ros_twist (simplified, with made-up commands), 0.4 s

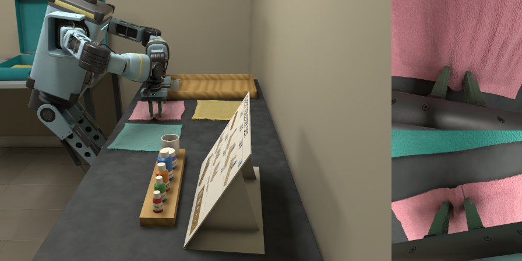R 402 -324 15, 1 0 -100, -100 8 -1, 26. L 415 -133 16, 1 -2 -100, -100 9 -1, 26. Base. Camera 527 -1906 624, 3 92 -40, 100 -4 -2

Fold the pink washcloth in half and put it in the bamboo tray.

right_twist: {linear: {x: 0.000, y: -0.002, z: -0.002}, angular: {x: 0.00, y: -0.01, z: 0.00}}
right_gripper: {position: 0.022}
left_twist: {linear: {x: 0.000, y: 0.000, z: -0.002}, angular: {x: 0.02, y: -0.01, z: 0.00}}
left_gripper: {position: 0.022}
cmd_vel: {linear: {x: 0.000, y: 0.000}, angular: {z: 0.000}}
